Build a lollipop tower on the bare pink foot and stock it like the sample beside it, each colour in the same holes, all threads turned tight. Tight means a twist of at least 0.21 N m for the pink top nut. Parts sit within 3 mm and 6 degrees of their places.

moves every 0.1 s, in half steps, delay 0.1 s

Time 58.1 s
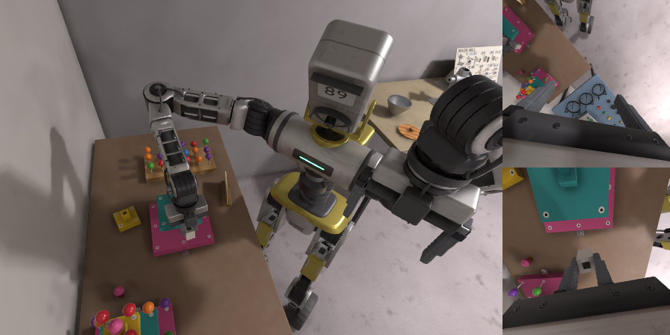C544 R467692376500600500591500542027e443620443 L558590310500600500580500440110e620566331

R480410539502508501500
R477416547502508501500
R472428560500510500500
R466444573501510498500
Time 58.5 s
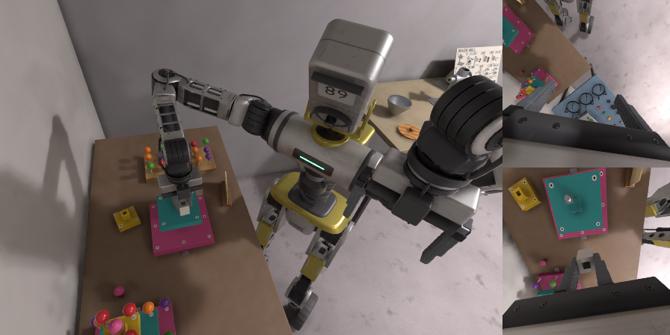C544 R463672385500600499593500536027e446619458 L558590310500600500580500440110e620566331

R460466583503510499500
R460488583502508501500
R471514562502506501500
R482532536
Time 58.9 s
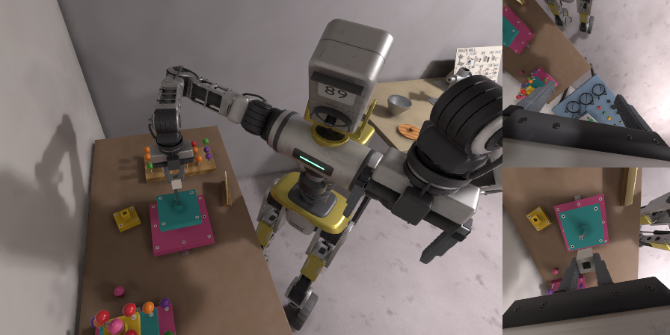C544 R455666402500600499595500530027e453627474 L558590310500600500580500440110e620566331

R493528515
hold
hold
hold
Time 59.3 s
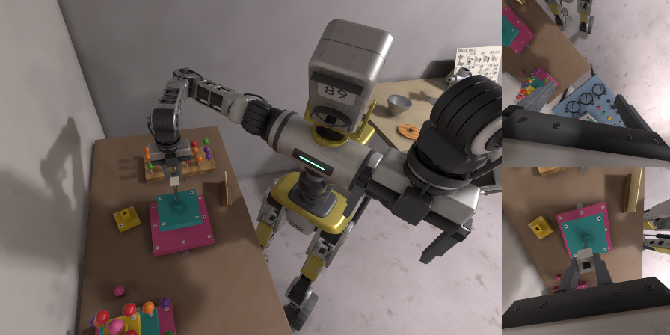C544 R453671406500600500596500529027e455629476 L558590310500600500580500440110e620566331

hold
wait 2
R498512499
R498524499
R500526500
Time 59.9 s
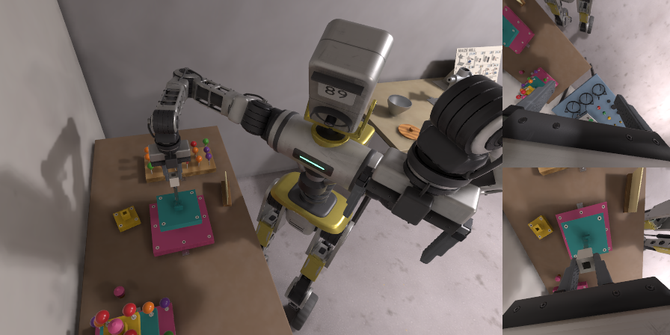C544 R453673405500600501596500529027e455629476 L558590310500600500580500440110e620566331

R500524500
R500528500
R500534500
R500550500
